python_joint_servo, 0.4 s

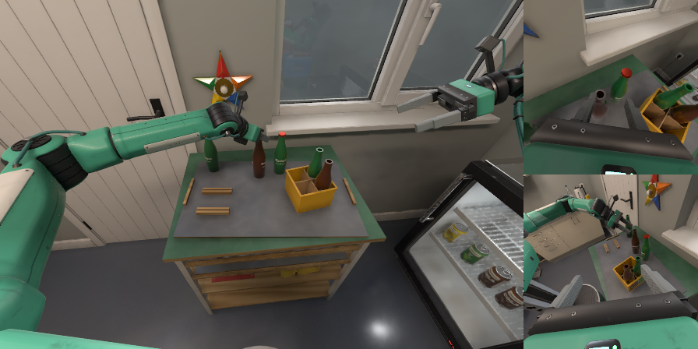R joints 61 45 -21 83 -65 99 -41, 626 -304 398, 3 87 -49, 99 -9 -11, 110. L joints 85 35 -87 92 -122 45 37, 769 81 231, 66 -41 -63, -52 -85 1, 54. Torso joints 632. Camera 139 8 629, 73 7 -68, 10 -100 0
right.servo_j([1.066, 0.790, -0.358, 1.451, -1.135, 1.726, -0.721])
right.gripper.move(0.110)
left.servo_j([1.489, 0.616, -1.526, 1.609, -2.125, 0.788, 0.649])
left.gripper.move(0.054)
torso.move(0.632)

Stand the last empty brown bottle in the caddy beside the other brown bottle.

right.servo_j([1.067, 0.789, -0.359, 1.451, -1.135, 1.727, -0.721])
left.servo_j([1.488, 0.641, -1.524, 1.593, -2.103, 0.777, 0.619])
